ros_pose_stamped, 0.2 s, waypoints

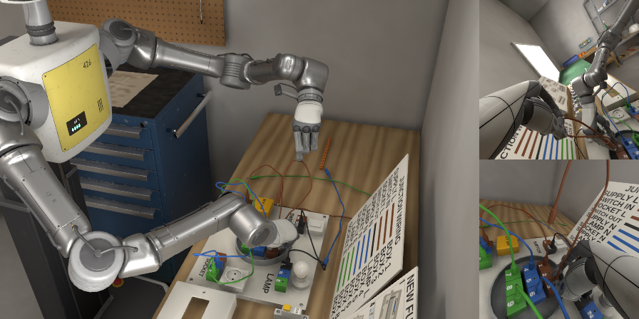R 645 16 50, -24 26 -93, 69 73 3, 0, tips 17 40 134, 24 61 136, 7 49 67, -11 47 60. L 688 87 290, 7 -34 -94, -21 92 -34, 0, tips 19 -46 123, 19 -58 124, 7 -48 67, -11 -46 60. Base. Camera 912 -895 966, -30 77 -56, 94 35 -3
right_pose: {position: {x: 0.6451, y: 0.0160, z: 0.0496}, orientation: {x: -0.361, y: -0.915, z: -0.080, w: 0.163}}
right_gripper: {position: 0.0000}
right_thumb: {thumb_x: 0.0169, thumb_y: 0.0403, thumb_z: 0.1339}
right_index: {index_x: 0.0241, index_y: 0.0610, index_z: 0.1362}
right_middle: {middle_x: 0.0073, middle_y: 0.0493, middle_z: 0.0669}
right_ring: {ring_x: -0.0110, ring_y: 0.0471, ring_z: 0.0599}
left_pose: {position: {x: 0.6879, y: 0.0870, z: 0.2905}, orientation: {x: -0.109, y: 0.979, z: -0.174, w: 0.016}}
left_gripper: {position: 0.0000}
left_thumb: {thumb_x: 0.0187, thumb_y: -0.0457, thumb_z: 0.1235}
left_index: {index_x: 0.0193, index_y: -0.0577, index_z: 0.1244}
left_middle: {middle_x: 0.0070, middle_y: -0.0484, middle_z: 0.0673}
left_ring: {ring_x: -0.0107, ring_y: -0.0462, ring_z: 0.0604}
base: {forward: 0.0000, left: 0.0000, turn_left: 0.000}

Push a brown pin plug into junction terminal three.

right_pose: {position: {x: 0.6456, y: 0.0174, z: 0.0523}, orientation: {x: -0.360, y: -0.915, z: -0.079, w: 0.163}}
right_thumb: {thumb_x: 0.0179, thumb_y: 0.0493, thumb_z: 0.1309}
right_index: {index_x: 0.0191, index_y: 0.0510, index_z: 0.1322}
right_middle: {middle_x: 0.0073, middle_y: 0.0493, middle_z: 0.0667}
right_ring: {ring_x: -0.0110, ring_y: 0.0472, ring_z: 0.0599}
left_pose: {position: {x: 0.6878, y: 0.0872, z: 0.2908}, orientation: {x: -0.109, y: 0.979, z: -0.174, w: 0.016}}
left_gripper: {position: 0.0003}
left_thumb: {thumb_x: 0.0207, thumb_y: -0.0623, thumb_z: 0.1149}
left_index: {index_x: 0.0223, index_y: -0.0423, index_z: 0.1158}
left_ring: {ring_x: -0.0106, ring_y: -0.0458, ring_z: 0.0604}
